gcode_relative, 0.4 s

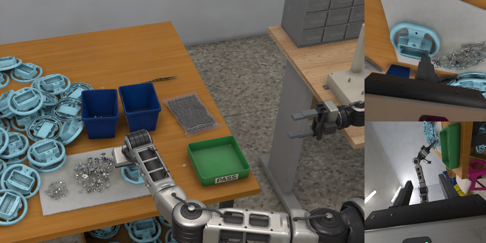R 489 72 135, 0 100 0, 1 0 -100, 60. L 556 546 45, 52 1 -86, -1 100 0, 0. Camera -650 806 1304, 71 -24 -66, -30 -95 3

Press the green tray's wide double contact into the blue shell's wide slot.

T2 G91 G1 X2.1 Y-2.2 Z0.0
